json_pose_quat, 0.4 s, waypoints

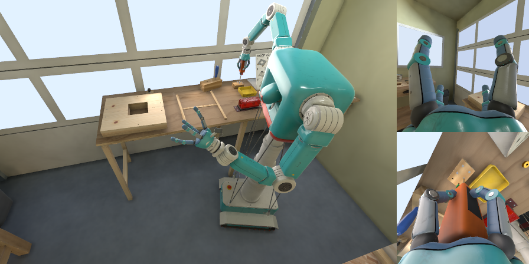R 144 -717 193, 2 -1 -100, -25 97 -2, 35, tips 0 -24 121, 25 0 121, 0 25 121, -23 0 121. L 515 279 419, 83 -24 51, -55 -52 65, 126, tips 0 73 123, 73 0 123, 0 -73 123, -73 0 123. Base. Camera 443 813 910, 2 -71 -70, -100 -6 3
{"right": {"position": [0.144, -0.717, 0.193], "rotation": [0.009, -0.126, 0.992, -0.008], "gripper": 0.035, "thumb": [0.000, -0.024, 0.121], "index": [0.025, 0.000, 0.121], "middle": [0.000, 0.025, 0.121], "ring": [-0.023, 0.000, 0.121]}, "left": {"position": [0.515, 0.279, 0.419], "rotation": [0.467, 0.473, 0.140, 0.734], "gripper": 0.126, "thumb": [0.000, 0.073, 0.123], "index": [0.073, 0.000, 0.123], "middle": [0.000, -0.073, 0.123], "ring": [-0.073, 0.000, 0.123]}, "base": [0.000, 0.000, 0.000]}

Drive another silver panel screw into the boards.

{"right": {"position": [0.145, -0.716, 0.273], "rotation": [0.009, -0.125, 0.992, -0.009], "gripper": 0.020, "thumb": [0.000, 0.006, 0.102], "index": [-0.017, 0.000, 0.087], "middle": [0.001, -0.017, 0.088], "ring": [0.017, 0.000, 0.091]}}
